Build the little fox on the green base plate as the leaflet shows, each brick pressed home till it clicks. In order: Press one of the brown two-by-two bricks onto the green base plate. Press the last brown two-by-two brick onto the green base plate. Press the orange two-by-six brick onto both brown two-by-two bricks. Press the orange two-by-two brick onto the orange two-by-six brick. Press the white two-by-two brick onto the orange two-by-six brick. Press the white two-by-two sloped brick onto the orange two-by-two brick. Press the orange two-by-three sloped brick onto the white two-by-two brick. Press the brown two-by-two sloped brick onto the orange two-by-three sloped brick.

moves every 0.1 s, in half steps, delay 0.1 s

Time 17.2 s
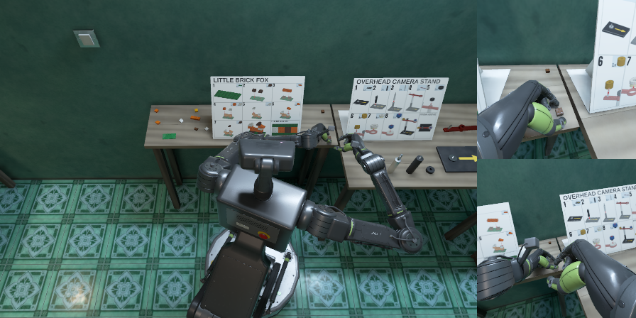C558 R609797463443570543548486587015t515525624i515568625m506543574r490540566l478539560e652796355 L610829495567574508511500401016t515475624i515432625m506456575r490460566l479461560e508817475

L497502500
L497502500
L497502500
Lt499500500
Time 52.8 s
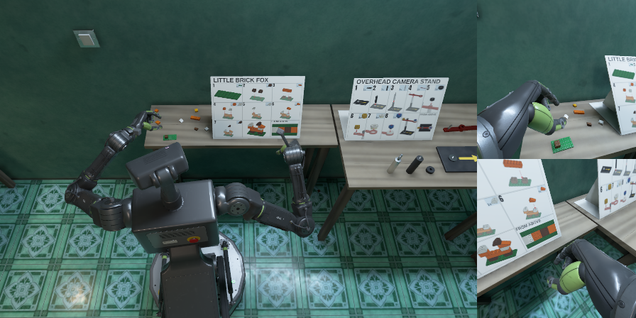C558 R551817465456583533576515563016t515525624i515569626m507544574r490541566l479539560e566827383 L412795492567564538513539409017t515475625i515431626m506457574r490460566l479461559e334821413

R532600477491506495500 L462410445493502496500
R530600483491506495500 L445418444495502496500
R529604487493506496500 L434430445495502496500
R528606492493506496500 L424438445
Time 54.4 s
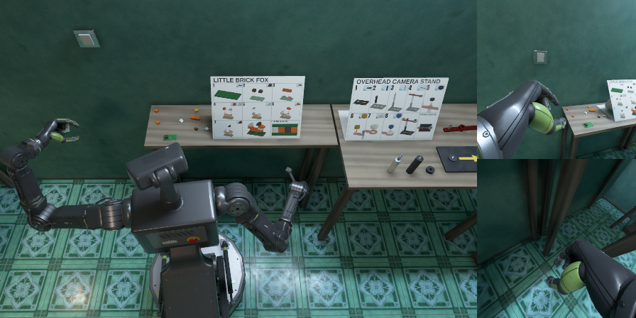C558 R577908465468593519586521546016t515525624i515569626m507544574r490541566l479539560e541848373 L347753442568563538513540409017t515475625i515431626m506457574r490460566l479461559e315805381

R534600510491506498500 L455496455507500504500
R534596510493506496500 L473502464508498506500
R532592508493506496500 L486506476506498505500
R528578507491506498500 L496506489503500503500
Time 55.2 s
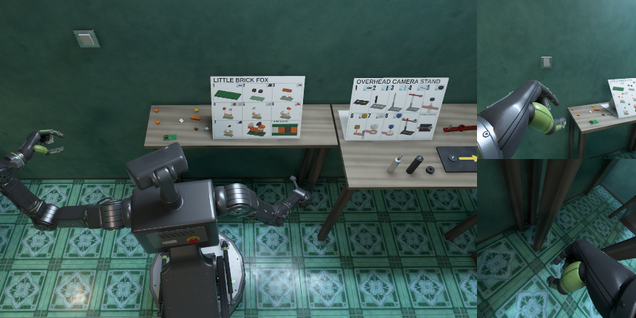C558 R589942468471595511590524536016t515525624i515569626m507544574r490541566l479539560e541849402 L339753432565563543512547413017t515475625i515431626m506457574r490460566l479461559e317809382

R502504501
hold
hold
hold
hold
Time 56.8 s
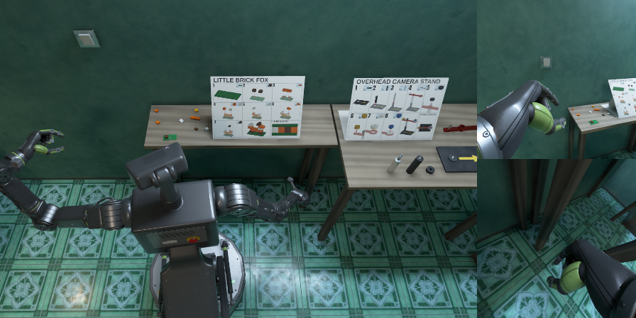C558 R585946469472596510588521543016t515525624i515569626m507544574r490541566l479539560e540849405 L339753432565562543512547413017t515475625i515431626m506457574r490460566l479461559e317809382

R449528512512476495500e489508491
R442532507515474492500e488508490
R439534501515472489500e485510487
R437534494514472486500e484512484
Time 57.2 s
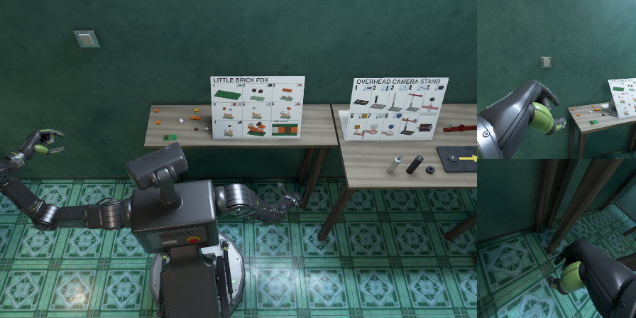C558 R575952471476596514580512559016t515525624i515569626m507544574r490541566l479539560e538851404 L339753432565562543512547413017t515475625i515431626m506457574r490460566l479461559e317809382

R439534486516474484500e484512484
R441534474515476482500e484512482
R447532464512478479500e483512480
R455528455510482475500e481510479
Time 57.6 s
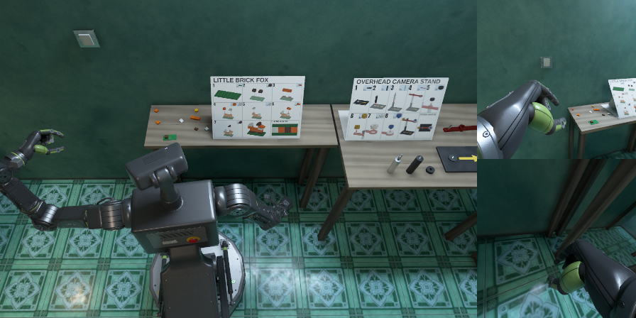C558 R561960466487597521566493575016t515525624i515569626m507544574r490541566l479539560e534854400 L339753432565562543512547413017t515475625i515431626m506457574r490460566l479461559e317809382

R465522448510484469500e481510479
R474520437505486465500e482510477
R485514433505488463500e484510479
R495508428502492460500e482508477
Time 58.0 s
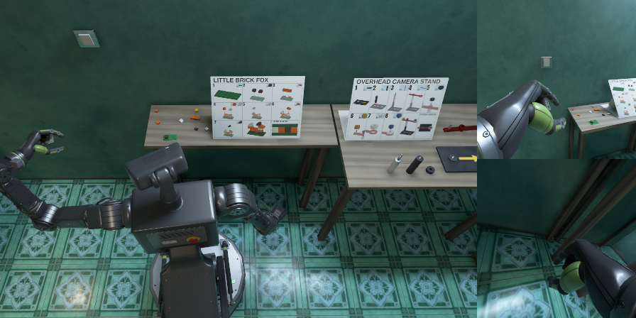C558 R556964455505597525556476580016t515525624i515569626m507544574r490541566l479539560e531856396 L339753432565562543512547413017t515475625i515431626m506457574r490460566l479461559e317809382

R503500427499494460500e484508479
R506494430498494459500e485506480
R511490431498494459500e485506480
R514486436495496462500e487506481
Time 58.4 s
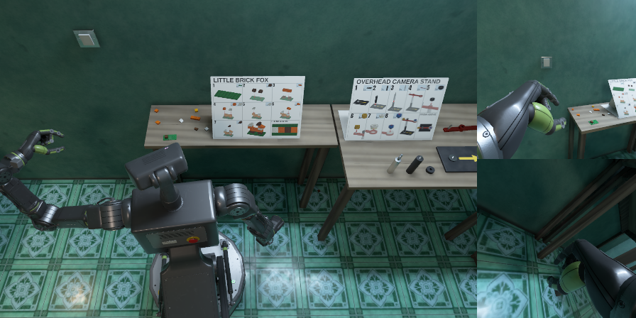C558 R557964439533591526542462582016t515525624i515569626m507544574r490541566l479539560e528857391 L339753432565562543512547413017t515475625i515431626m506457574r490460566l479461559e317809382

R515482445495496465500e489502485
R514480452496498468500e490502487
R512482461496498473500e492504488
R510486469497498479500e494502492
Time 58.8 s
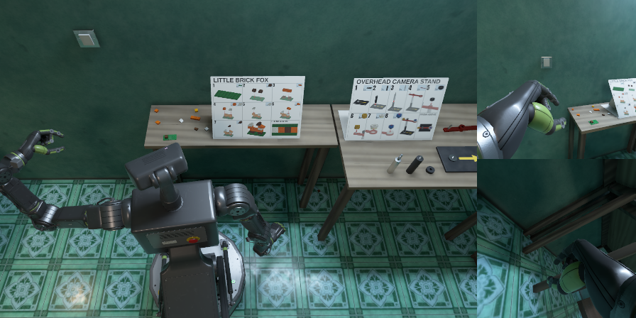C558 R562960426556580524529455585016t515525624i515569626m507544574r490541566l479539560e525858387 L339753432565562543512547413017t515475625i515431626m506457574r490460566l479461559e317809382

R505490481499498486500e494502495
R502494491498500493500e497500497
R503498497e498500499
hold
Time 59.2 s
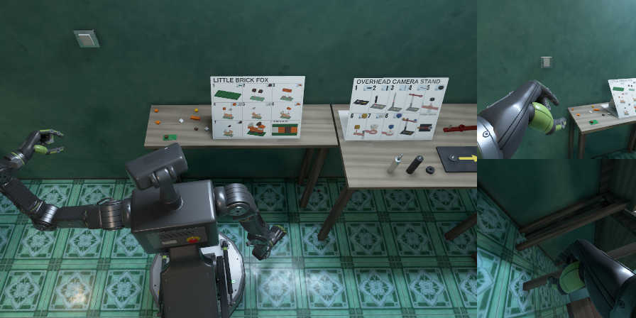C558 R563958423561576523525454585016t515525624i515569626m507544574r490541566l479539560e524858386 L339753432565562543512547413017t515475625i515431626m506457574r490460566l479461559e317809382

R500502500500500500500
R500500500
Re506500499 L502500501
R502506501e506506499 L502504501e500506500
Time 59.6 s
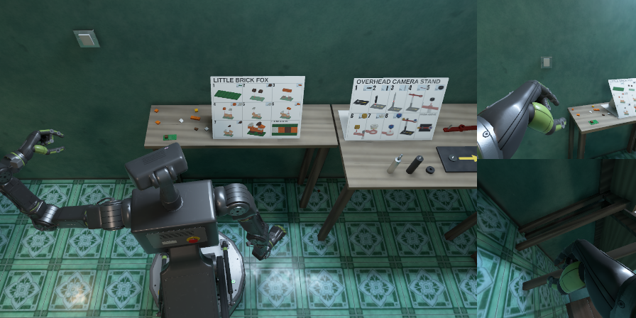C558 R563958423561576523525454585016t515525624i515569626m507544574r490541566l479539560e523858386 L339753432565562543512547413017t515475625i515431626m506457574r490460566l479461559e317809382

R502516501e503516500 L503514503e500516500
R500528503e501528498 L502526504e500526500
R502538501e501538498 L500536503e500536500
R500546500e485548503 L500544503e500544500
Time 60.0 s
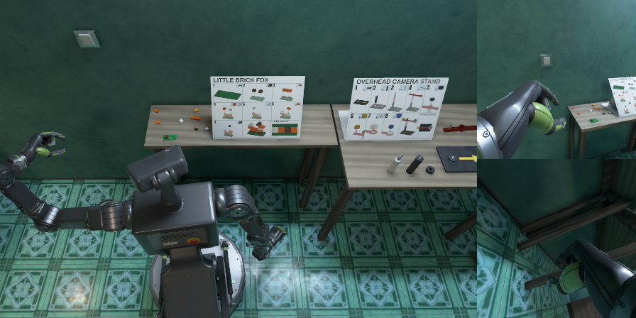C558 R563962424561576523525454585016t515525624i515569626m507544574r490541566l479539560e524862386 L339757432565562543512547413017t515475625i515431626m506457574r490460566l479461559e317813382

R500554500e439560514 L502550501e503552503
R499556502e444558514 L503552503e505554504
R500548500e483548504 L502548504e502548501
R503548500e500544500 L503544503e500544500
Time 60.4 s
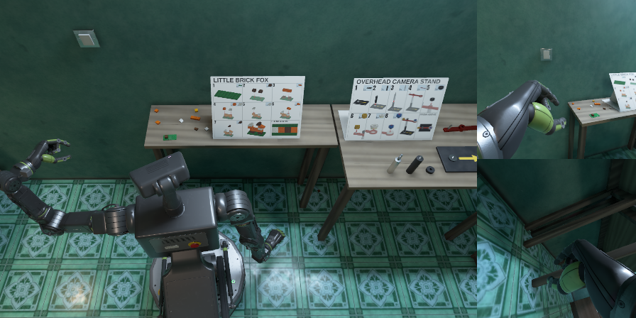C558 R563973424561576523525454585016t515525624i515569626m507544574r490541566l479539560e516873388 L339769432565562543512547413017t515475625i515431626m506457574r490460566l479461559e318824383

R501548498e500544500 L502542501e498544499
R500550500e496546502 L502546501e500548500
R500548500e499544502 L500546503e500546500
R499548502e500544500 L502544504e500544500
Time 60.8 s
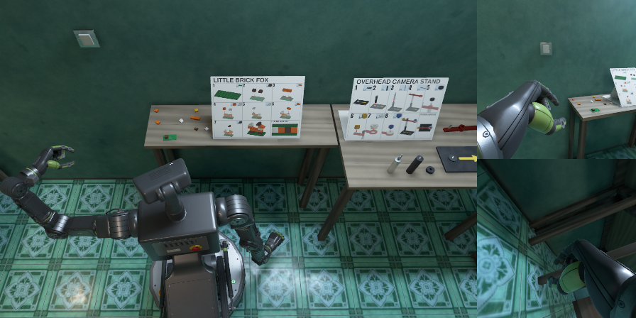C558 R563984423561576523525455585016t515525624i515569626m507544574r490541566l479539560e516883388 L339779432565562543512547413017t515475625i515431626m506457574r490460566l479461559e317834383

R502546501e503544500 L503542503e498544499
R503548500e500546500 L502546501e500546500
R501546498e503544500 L502544501e500544500
R500546500e503544500 L500544503e500544500
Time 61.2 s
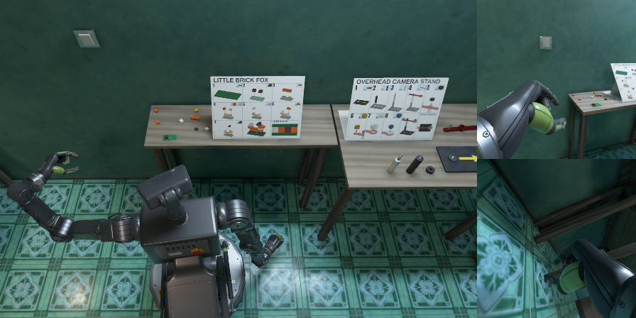C558 R563994423561576523525454585016t515525624i515569626m507544574r490541566l479539560e516893388 L339789432565562543512547413017t515475625i515431626m506457574r490460566l479461559e317844383

R502548501e499544502 L503546503e500546500
R502548501e497544500 L503546503e500546500
R499548502e500544500 L500544503e500544500
R500544500e507542498 L500540503e498542499
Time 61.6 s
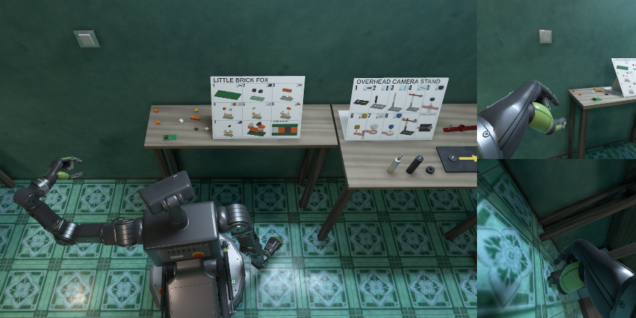C558 R563999423561576523525454585016t515525624i515569626m507544574r490541566l479539560e516903388 L339799432565562543512547413017t515475625i515431626m506457574r490460566l479461559e318854383

R501538498e542532490 L502534501e497536497
R500528500e564520486 L502526501e494526495
R502516501e540512492 L502516501e495516496
R500506500e510506498
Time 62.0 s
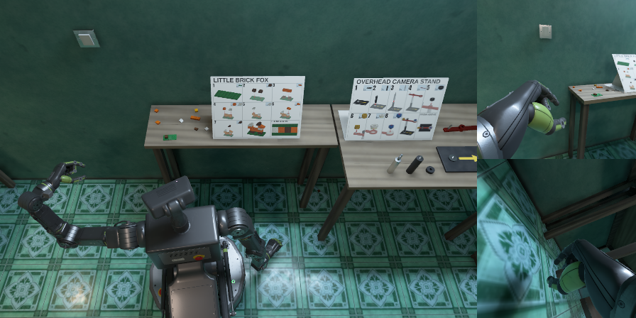C558 R563999424561576523525454585016t515525624i515569626m507544574r490541566l479539560e523911387 L339806432565562543512547413017t515475625i515431626m506457574r490460566l479461559e317862383

hold
hold
hold
hold
B501498500
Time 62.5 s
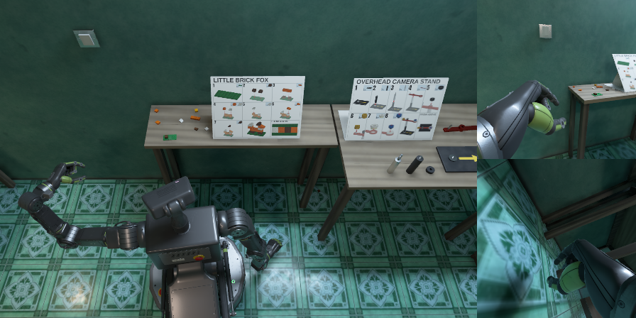C558 R563999423561576523525454585016t515525624i515569626m507544574r490541566l479539560e524911386 L339806432565562543512547413017t515475625i515431626m506457574r490460566l479461559e317862382

B504492501
B508484502
L506498505 B512476502
B515468502
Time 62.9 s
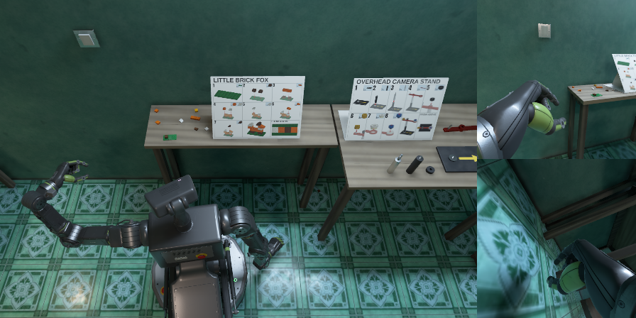C558 R567999427561576523524454585016t515525624i515569626m507544574r490541566l479539560e527911389 L342806434565562543513547413017t515475625i515431626m506457574r490460566l479461559e320862384

B518461503
B522455504
B525450505
B527445505
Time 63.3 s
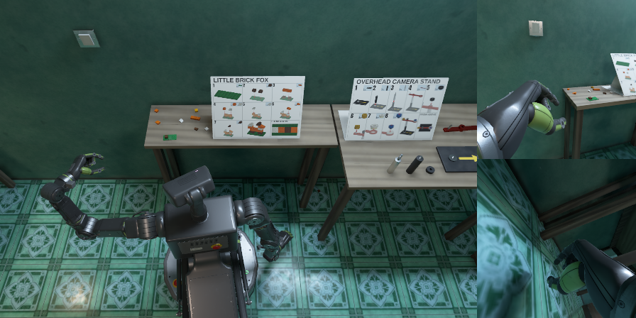C558 R582999439561576524524454586016t515525624i515569626m507544574r490541566l479539560e542911399 L358806444565562544513547413017t515475625i515431626m506457574r490460566l479461559e334862393

B529442506
B530439506
B531437506
B531436506
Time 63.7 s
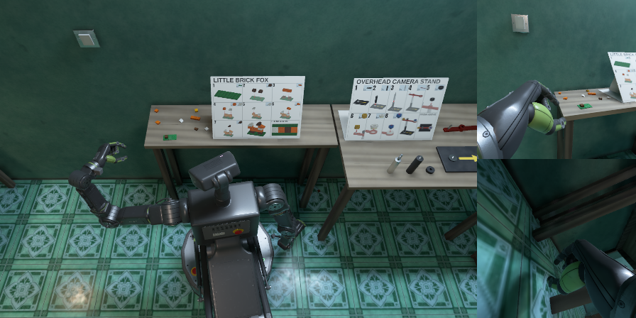C558 R604999457561576525522454586016t515525624i515569626m507544574r490541566l479539560e564911416 L380806459564562545515547413017t515475625i515431626m506457574r490460566l479461559e357862406

B531436506
B531438505
B530440505
B528443505
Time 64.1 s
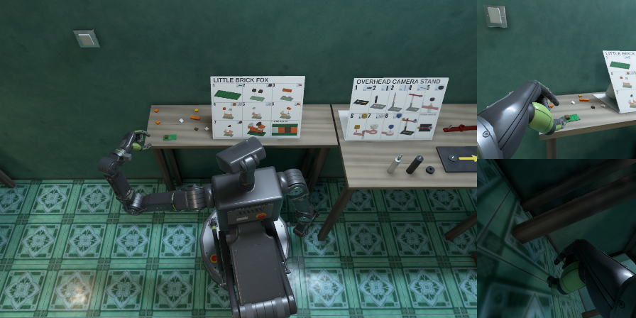C558 R630999479560576526521454586016t515525624i515569626m507544574r490541566l479539560e594911440 L406806477563562546517547413017t515475625i515431626m506457574r490460566l479461559e387862426

B525448505
B523453504
B520459504
B517466503
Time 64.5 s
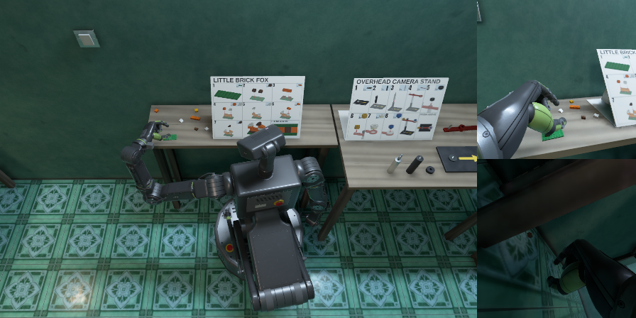C558 R646999493560576527520454587016t515525624i515569626m507544574r490541566l479539560e608911452 L422806488563562547518547414017t515475625i515431626m506457574r490460566l479461559e401862436

B513473503
B509481502
B505489501
hold
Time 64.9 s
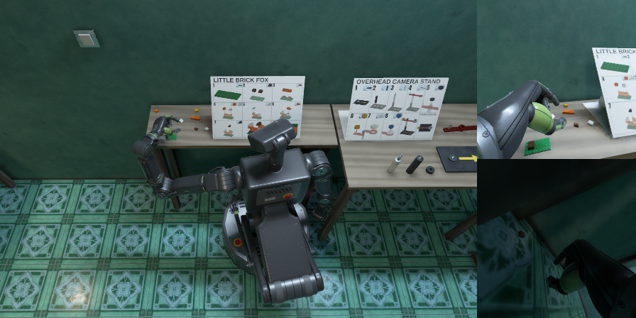C558 R655999501559576527519454587016t515525624i515569626m507544574r490541566l479539560e619911461 L432806494562563547518547414017t515475625i515431626m506457574r490460566l479461559e412862443

hold
R532494506495500496500
R564490514491500492500
R574488520489502491500
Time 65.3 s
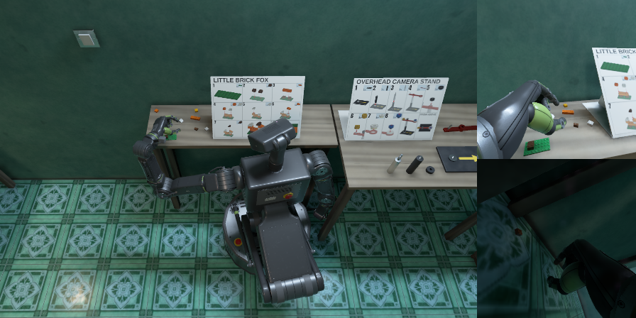C558 R660999502561575525518456588016t515525624i515569626m507544574r490541566l479539560e621911462 L431806494562562547518547414017t515475625i515431626m506457574r490460566l479461559e413862443

R562490523491502495500
R552492525494502501500
R545494527496504502500
R537496528498506506500
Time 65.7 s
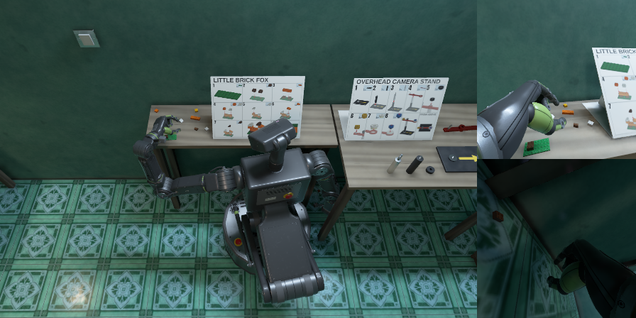C558 R673999507563575521518460590016t515525624i515569626m507544574r490541566l479539560e627909465 L431806494562562547518547414017t515475625i515431626m506457574r490460566l479461559e413862443

R528498531498506509500
R522498534500506513500
R514500533500508516500
R509502533502508517500
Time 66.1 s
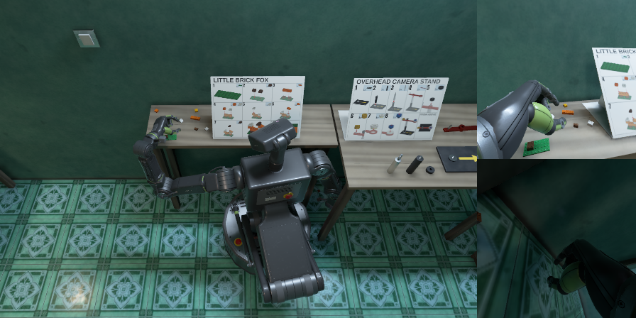C558 R678999513558580517525462589016t515525624i515569626m507544574r490541566l479539560e630907469 L431806494562562547518547414017t515475625i515431626m506457574r490460566l479461559e413862443

R502504535503510518500
R498504534505510519500
R493504533506510524500
R486506530506512524500
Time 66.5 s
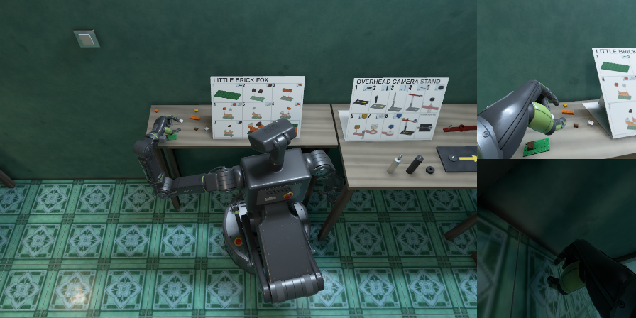C558 R678999522546588516538464585016t515525624i515569626m507544574r490541566l479539560e633905473 L431806494562562547518547414017t515475625i515431626m506457574r490460566l479461559e413862443

R481506529508512525500
R477508528507512526500
R475508526507514526500
R471510523510514526500
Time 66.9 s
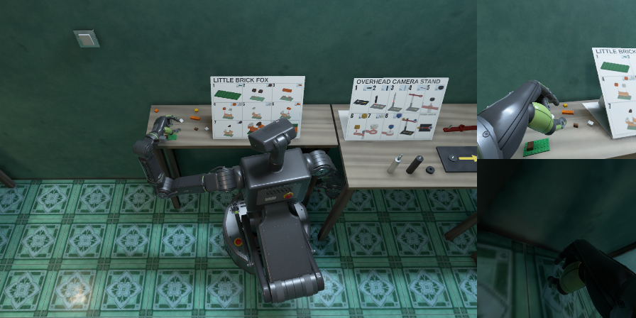C558 R672999528530594517553469579016t515525624i515569626m507544574r490541566l479539560e634904476 L431806494562562547518547414017t515475625i515431626m506457574r490460566l479461559e413862443

R469510518510514526500e498498512
R464510515508514528500e502498510
R464510512508516528500e502498504
R459512505508516528500e501500498
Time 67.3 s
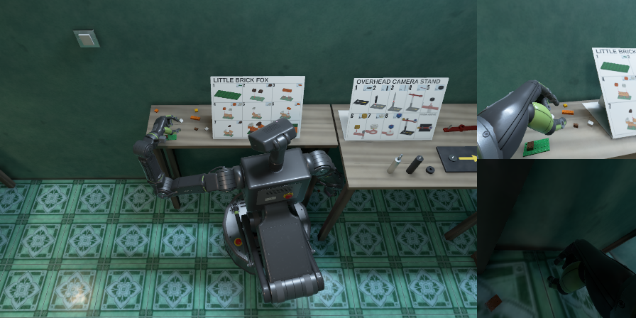C558 R665999531515597521565474572016t515525624i515569626m507544574r490541566l479539560e634904477 L431806494562562547518547414017t515475625i515431626m506457574r490460566l479461559e413862443

R457512501508516528500
R458510494505516528500
R456510490503516528500
R459510484503516528500
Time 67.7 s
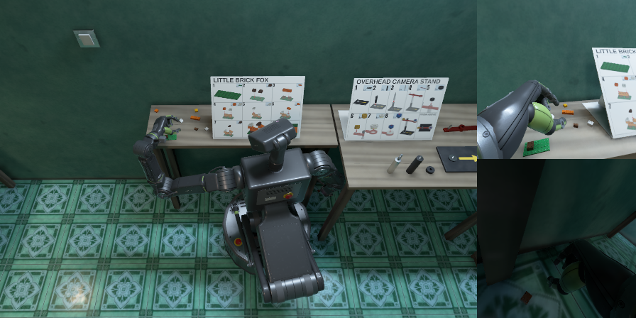C558 R656999531498597526577486562016t515525624i515569626m507544574r490541566l479539560e634904476 L431806494562562547518547414017t515475625i515431626m506457574r490460566l479461559e413862443

R459510477500516528500
R459510468496516530500
R463508467494514529500
R477506478496508517500
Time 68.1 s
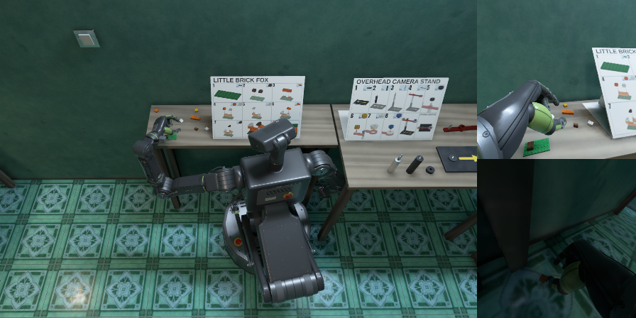C558 R646999525480594526585504552016t515525624i515569626m507544574r490541566l479539560e637903472 L431806494562562547518547414017t515475625i515431626m506457574r490460566l479461559e413862443

R491502492499502507500
hold
hold
hold
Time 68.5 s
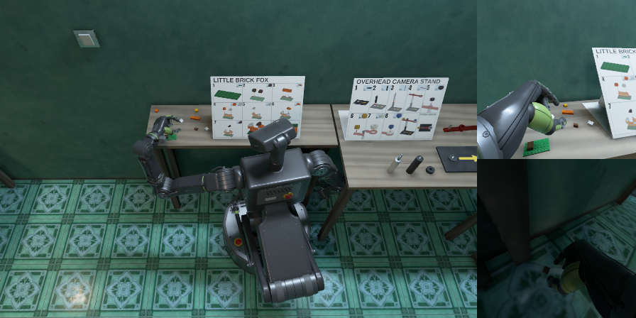C558 R644999524475593526586509550016t515525624i515569626m507544574r490541566l479539560e638902471 L431806494562562547518547414017t515475625i515431626m506457574r490460566l479461559e413862443

hold
R503500500
R504500501
hold
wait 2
